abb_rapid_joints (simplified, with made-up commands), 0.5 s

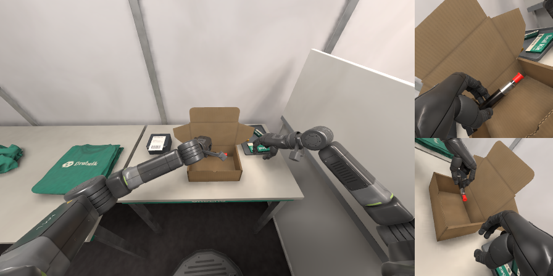R joints 24 54 -16 109 75 -65 -17, 468 -274 172, 12 12 -99, 73 66 17, 30, tips 15 25 124, 23 69 125, 6 69 126, -10 40 66, -22 39 59. L joints 56 18 -70 100 16 -73 57, 520 -36 143, 23 -8 -97, -92 30 -24, 13, tips 16 -31 124, 24 -60 125, 6 -58 125, -10 -43 56, -22 -42 51. Torso joints 346. Base. Camera 83 -5 644, 73 -6 -68, -8 -100 0
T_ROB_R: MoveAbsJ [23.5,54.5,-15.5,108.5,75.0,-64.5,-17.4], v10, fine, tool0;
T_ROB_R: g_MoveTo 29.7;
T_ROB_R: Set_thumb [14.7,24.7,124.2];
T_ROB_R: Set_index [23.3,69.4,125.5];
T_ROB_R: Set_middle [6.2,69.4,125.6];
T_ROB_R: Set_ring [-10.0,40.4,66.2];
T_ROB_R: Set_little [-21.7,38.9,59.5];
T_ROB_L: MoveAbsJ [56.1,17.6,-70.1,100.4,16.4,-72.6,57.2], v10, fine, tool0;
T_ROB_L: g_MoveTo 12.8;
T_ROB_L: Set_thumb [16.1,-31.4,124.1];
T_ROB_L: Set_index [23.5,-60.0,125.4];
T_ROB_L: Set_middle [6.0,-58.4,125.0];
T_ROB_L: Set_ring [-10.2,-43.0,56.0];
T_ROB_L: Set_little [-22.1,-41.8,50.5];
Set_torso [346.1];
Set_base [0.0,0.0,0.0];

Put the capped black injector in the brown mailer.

T_ROB_R: MoveAbsJ [23.3,54.7,-15.4,108.6,75.1,-64.4,-17.4], v10, fine, tool0;
T_ROB_R: g_MoveTo 30.0;
T_ROB_R: Set_thumb [14.7,24.5,124.9];
T_ROB_R: Set_index [23.2,69.8,125.2];
T_ROB_R: Set_middle [6.3,69.3,125.6];
T_ROB_R: Set_ring [-10.1,40.4,65.4];
T_ROB_R: Set_little [-21.5,38.9,59.5];
T_ROB_L: MoveAbsJ [54.0,15.7,-71.3,93.1,22.9,-70.9,52.4], v150, fine, tool0;
T_ROB_L: g_MoveTo 0.5;
T_ROB_L: Set_thumb [18.0,-55.6,115.0];
T_ROB_L: Set_index [21.6,-47.9,120.9];
T_ROB_L: Set_middle [6.0,-48.4,121.0];
T_ROB_L: Set_ring [-10.6,-42.4,55.9];
T_ROB_L: Set_little [-21.7,-41.8,50.4];
